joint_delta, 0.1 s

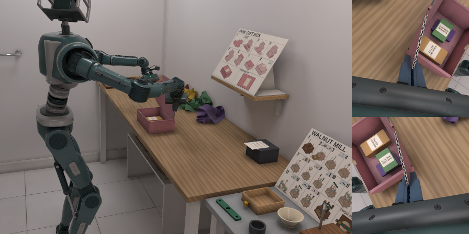R joints 68 44 -77 83 95 -56 -38, 566 -151 953, 22 53 -82, 93 -37 1, 2. L joints 60 43 -65 82 89 -62 -38, 567 159 952, 22 -54 -81, -92 -38 0, 2. Torso joints 460. Base. Camera -203 -1870 1586, 39 86 -34, 92 -39 6

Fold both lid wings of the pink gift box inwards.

R502529473598375554745498 L487530484598395548722498 B500500500
